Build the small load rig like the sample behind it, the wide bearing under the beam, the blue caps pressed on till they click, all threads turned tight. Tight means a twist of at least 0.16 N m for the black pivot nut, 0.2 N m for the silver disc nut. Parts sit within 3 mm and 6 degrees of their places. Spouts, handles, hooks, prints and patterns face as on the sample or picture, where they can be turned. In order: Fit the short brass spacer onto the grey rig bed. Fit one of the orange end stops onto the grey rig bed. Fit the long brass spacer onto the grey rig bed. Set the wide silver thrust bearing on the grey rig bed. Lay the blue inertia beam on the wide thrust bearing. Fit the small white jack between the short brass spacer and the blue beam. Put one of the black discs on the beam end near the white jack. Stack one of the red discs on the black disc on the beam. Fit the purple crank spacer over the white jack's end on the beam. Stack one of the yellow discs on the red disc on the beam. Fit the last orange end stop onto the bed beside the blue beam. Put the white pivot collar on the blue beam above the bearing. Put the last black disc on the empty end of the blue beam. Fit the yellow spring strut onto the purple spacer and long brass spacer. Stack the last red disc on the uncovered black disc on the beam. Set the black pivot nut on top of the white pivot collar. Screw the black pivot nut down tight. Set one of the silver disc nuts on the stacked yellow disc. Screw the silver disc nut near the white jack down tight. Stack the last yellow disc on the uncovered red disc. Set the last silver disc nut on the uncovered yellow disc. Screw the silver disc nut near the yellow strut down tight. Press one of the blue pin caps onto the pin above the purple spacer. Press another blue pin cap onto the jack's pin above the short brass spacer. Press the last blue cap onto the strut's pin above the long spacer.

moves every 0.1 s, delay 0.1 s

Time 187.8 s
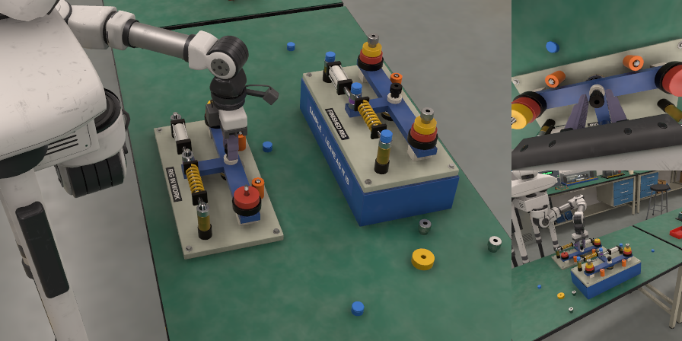C543 R482741525499600501535501406033e396678550

R500500500500442500500
R500500500500443500500
R501500500500443500500e501489498
R500500500500443500500
R500500499500443500500
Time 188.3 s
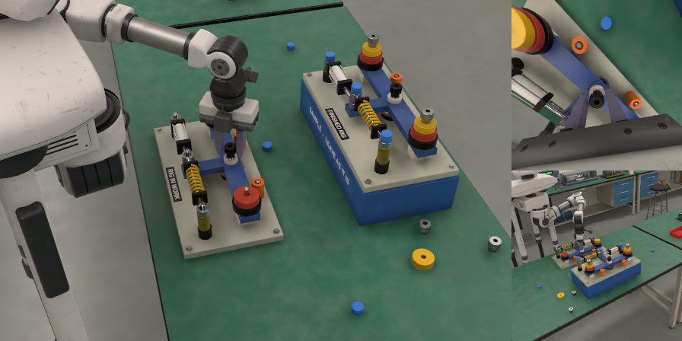C543 R482741525500600500598500479033e396672549

R500500500500443500500
R500500500500447500467e501487496
R500500500500465500500
R500500500500485500500
hold
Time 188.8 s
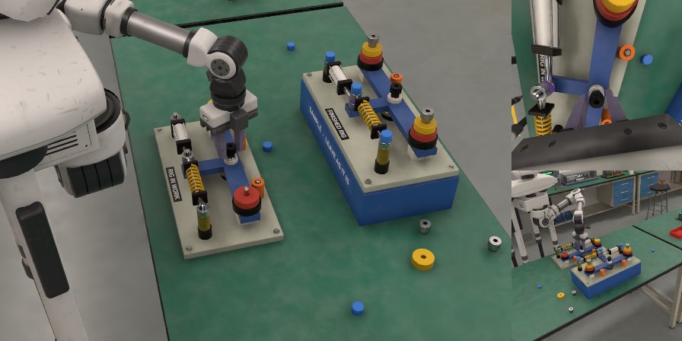C543 R482741525500600500578500563033e396666547

hold
R500500500500500500500
hold
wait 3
R500500500500522500500
R500500500500544500500
